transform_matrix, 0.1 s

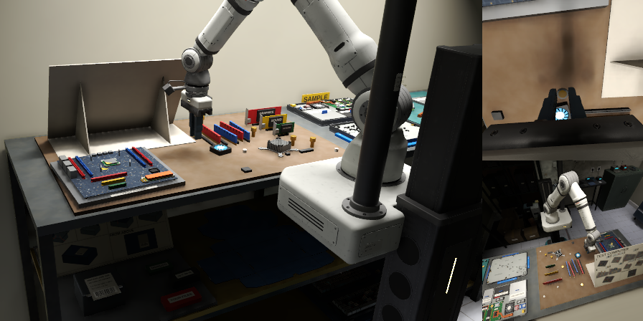R 541 239 927, 1 -1 -100, 100 4 1, 19. Base. Camera -696 832 1430, 78 -48 -39, -50 -86 6
matrix: -0.043 0.999 0.007 0.541 0.999 0.043 -0.006 0.239 -0.007 0.007 -1.000 0.927; gripper: 0.019
base: 0.000 0.000 0.000

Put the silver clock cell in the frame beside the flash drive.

matrix: -0.043 0.999 0.004 0.507 0.999 0.043 -0.002 0.292 -0.002 0.004 -1.000 0.928; gripper: 0.016
